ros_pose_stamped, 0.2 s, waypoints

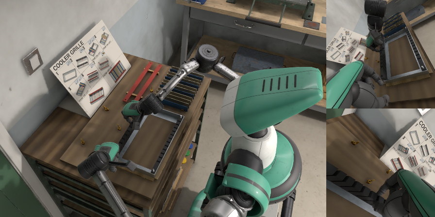R 543 5 105, 3 -15 -99, 100 -5 4, 4, tips 16 33 124, 16 58 126, 7 45 63, -10 43 56, -22 42 51. L 471 258 200, 0 -6 -100, -33 94 -6, 12, tips 15 -28 124, 15 -66 126, 7 -44 74, -10 -40 66, -21 -39 60. Base. Camera 121 662 1080, 26 -61 -75, -91 -40 1
right_pose: {position: {x: 0.5434, y: 0.0055, z: 0.1052}, orientation: {x: 0.723, y: 0.687, z: -0.040, w: 0.063}}
right_gripper: {position: 0.0036}
right_thumb: {thumb_x: 0.0158, thumb_y: 0.0329, thumb_z: 0.1239}
right_index: {index_x: 0.0163, index_y: 0.0579, index_z: 0.1260}
right_middle: {middle_x: 0.0066, middle_y: 0.0450, middle_z: 0.0625}
right_ring: {ring_x: -0.0099, ring_y: 0.0432, ring_z: 0.0557}
right_little: {little_x: -0.0220, little_y: 0.0415, little_z: 0.0512}
left_pose: {position: {x: 0.4711, y: 0.2580, z: 0.1997}, orientation: {x: 0.168, y: -0.985, z: 0.029, w: 0.004}}
left_gripper: {position: 0.0122}
left_thumb: {thumb_x: 0.0151, thumb_y: -0.0276, thumb_z: 0.1242}
left_index: {index_x: 0.0150, index_y: -0.0662, index_z: 0.1255}
left_middle: {middle_x: 0.0066, middle_y: -0.0436, middle_z: 0.0742}
left_ring: {ring_x: -0.0099, ring_y: -0.0405, ring_z: 0.0656}
left_little: {little_x: -0.0214, little_y: -0.0393, little_z: 0.0597}
base: {forward: 0.0000, left: 0.0000, turn_left: 0.000}

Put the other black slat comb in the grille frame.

right_pose: {position: {x: 0.5438, y: 0.0025, z: 0.1039}, orientation: {x: 0.723, y: 0.686, z: -0.041, w: 0.067}}
right_gripper: {position: 0.0000}
right_thumb: {thumb_x: 0.0159, thumb_y: 0.0519, thumb_z: 0.1169}
right_index: {index_x: 0.0193, index_y: 0.0380, index_z: 0.1177}
right_middle: {middle_x: 0.0066, middle_y: 0.0450, middle_z: 0.0624}
right_ring: {ring_x: -0.0100, ring_y: 0.0426, ring_z: 0.0558}
right_little: {little_x: -0.0210, little_y: 0.0402, little_z: 0.0515}
left_pose: {position: {x: 0.4705, y: 0.2559, z: 0.2001}, orientation: {x: 0.170, y: -0.985, z: 0.030, w: 0.003}}
left_gripper: {position: 0.0130}
left_thumb: {thumb_x: 0.0153, thumb_y: -0.0272, thumb_z: 0.1242}
left_index: {index_x: 0.0148, index_y: -0.0659, index_z: 0.1255}
left_middle: {middle_x: 0.0066, middle_y: -0.0439, middle_z: 0.0738}
left_ring: {ring_x: -0.0099, ring_y: -0.0406, ring_z: 0.0656}
left_little: {little_x: -0.0207, little_y: -0.0392, little_z: 0.0588}
base: {forward: 0.0004, left: 0.0003, turn_left: -0.001}
